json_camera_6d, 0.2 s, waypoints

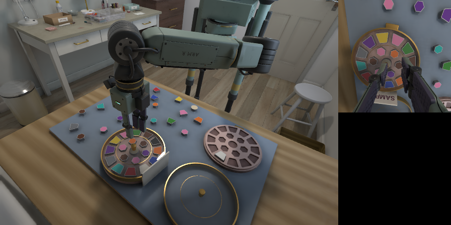R -100 46 510, -6 75 66, 56 -53 64, 28. Base. Camera 1257, 7 -75 -66
{"arm": {"position": [-0.100, 0.046, 0.510], "rotation": [-0.828, -0.405, 0.386, 0.557, -0.526, 0.643], "gripper": 0.028}, "base": [0.000, 0.000, 0.000]}

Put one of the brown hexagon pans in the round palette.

{"arm": {"position": [-0.162, 0.046, 0.521], "rotation": [-0.852, -0.387, 0.354, 0.520, -0.538, 0.663], "gripper": 0.028}, "base": [0.000, 0.000, 0.000]}
